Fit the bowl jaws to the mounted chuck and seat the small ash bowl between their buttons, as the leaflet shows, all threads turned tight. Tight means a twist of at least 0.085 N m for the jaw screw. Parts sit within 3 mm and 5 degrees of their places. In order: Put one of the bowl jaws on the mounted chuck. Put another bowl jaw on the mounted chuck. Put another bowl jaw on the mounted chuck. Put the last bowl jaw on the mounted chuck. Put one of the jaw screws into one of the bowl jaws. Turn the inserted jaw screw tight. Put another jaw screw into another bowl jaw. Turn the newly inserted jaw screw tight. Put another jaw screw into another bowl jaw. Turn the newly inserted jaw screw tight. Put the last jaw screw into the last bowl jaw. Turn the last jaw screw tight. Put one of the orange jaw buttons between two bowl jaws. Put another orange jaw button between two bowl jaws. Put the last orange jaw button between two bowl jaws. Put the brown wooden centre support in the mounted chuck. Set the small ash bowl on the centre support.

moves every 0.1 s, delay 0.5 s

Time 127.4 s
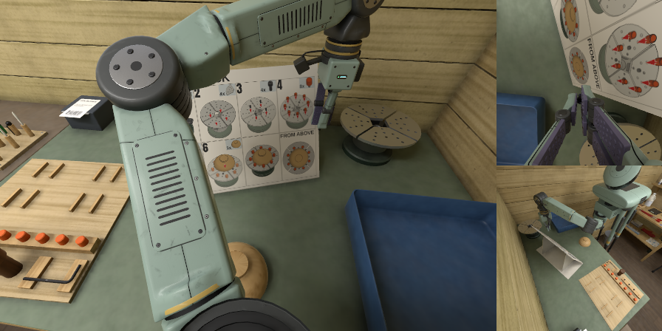C545 R543572364499600499503501600005e468531321 E498545

R518510525502494499500
R507508517
R502505511
R501503506
R500501503
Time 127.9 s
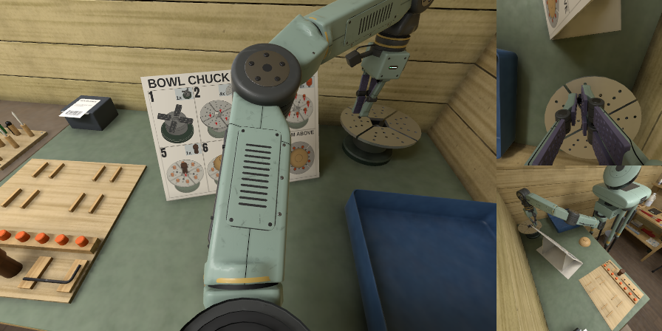C545 R573574381499600498491502600005e505537328 E498545

hold
hold
hold
R500500500500499500500
R500502500500497500500
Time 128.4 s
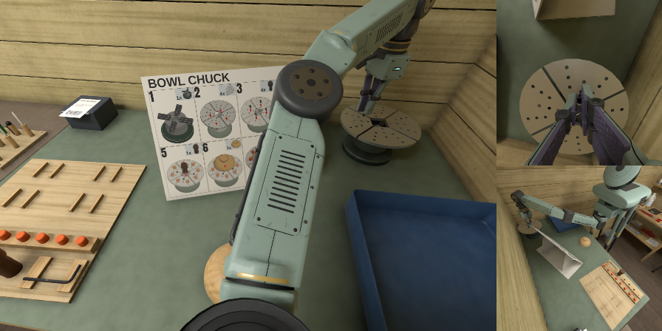C545 R579578389500600499486501599005e517541328 E498545

R500504500500494500500
R500506500500493500500
R500506500500492500500
R500505500500492500500
R501505500500493500500
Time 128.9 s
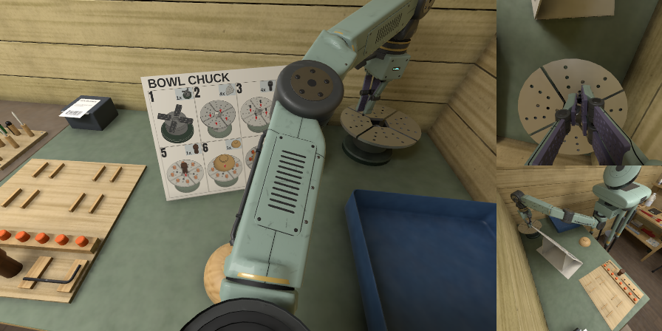C545 R579578389500600500485500599005e517541328 E498545

R501505500
R500505500
R499506500
R500506500
R500508500500500501500
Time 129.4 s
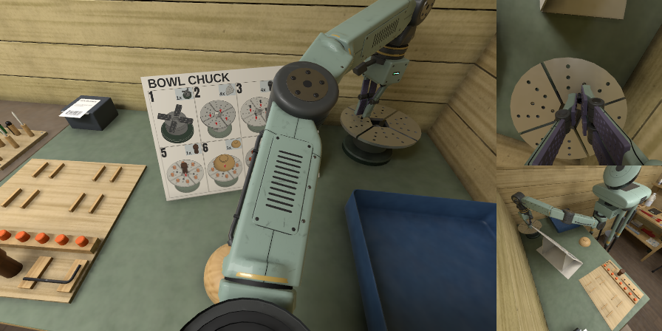C545 R579581389500600500471500596005e516542328 E498545

R500510500
R500501501500500500500
R500501501499500500500
hold
hold
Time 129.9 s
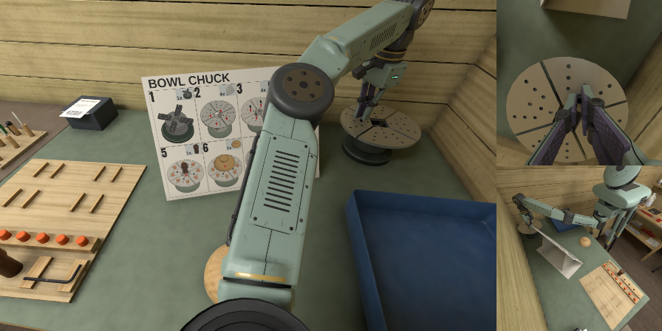C545 R579583390500600501470500595005e515542329 E498545

hold
hold
R500500499
R500498499
R501496500
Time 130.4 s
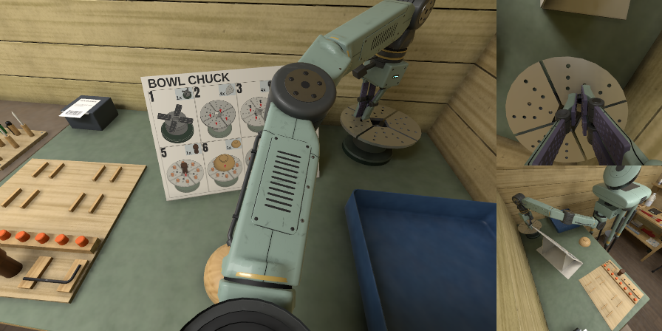C545 R579583390500600501470499595005e515542329 E498545

R501495500
hold
R501500500
R501503500
R500505500
R500506500
R500506500499500500500
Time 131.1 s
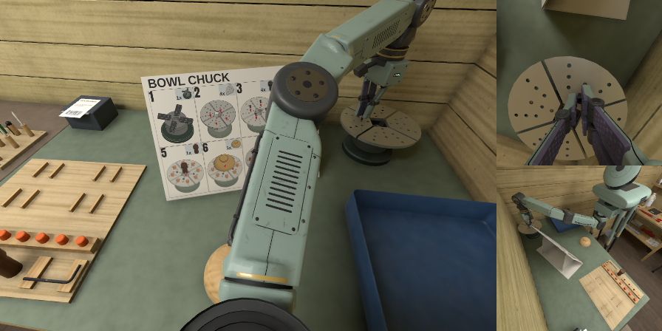C545 R579582389500600500470500595005e516542328 E498545

R500506500
R500506500
R500506500
R499505500
hold
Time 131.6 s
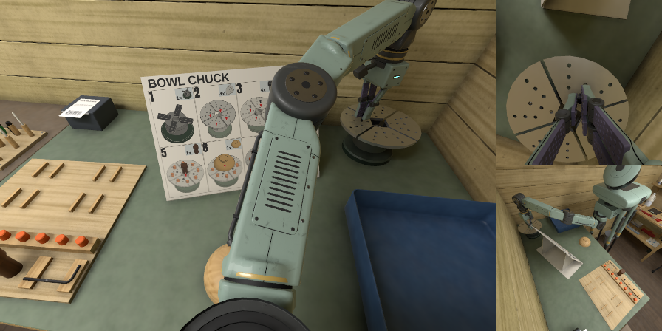C545 R579583389500600500470500595005e515542329 E498545

R500502500
hold
hold
R500502500500524500500
R500502500500549500500
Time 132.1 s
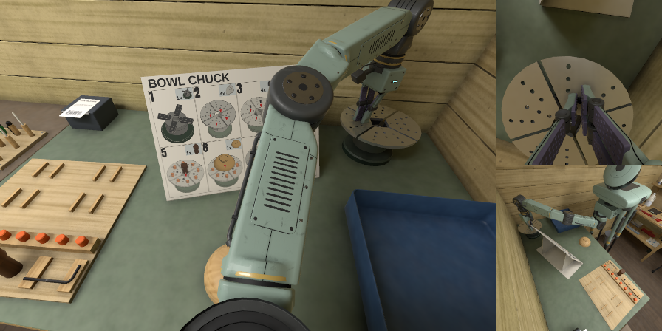C545 R579586389500600500470500595005e515544329 E498545

R499502500500559500500
R499502501500560500500
R500502501500560500500
R500502501500561500500
R500503501500560500500
